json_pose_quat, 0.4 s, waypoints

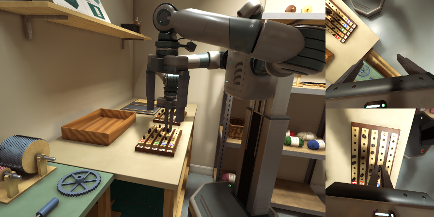R 503 77 857, 0 0 -100, -92 38 0, 11. L 603 460 1065, 0 -1 -100, -50 87 0, 128. Base. Camera 708 1022 1229, -17 -95 -26, -99 16 5
{"right": {"position": [0.503, 0.077, 0.857], "rotation": [0.001, 0.555, -0.832, 0.002], "gripper": 0.011}, "left": {"position": [0.603, 0.460, 1.065], "rotation": [0.001, 0.260, -0.966, 0.002], "gripper": 0.128}, "base": [0.000, 0.000, 0.000]}

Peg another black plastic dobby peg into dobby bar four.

{"right": {"position": [0.503, 0.078, 0.834], "rotation": [0.002, 0.558, -0.830, 0.001], "gripper": 0.007}, "left": {"rotation": [-0.003, 0.254, -0.967, 0.002]}}
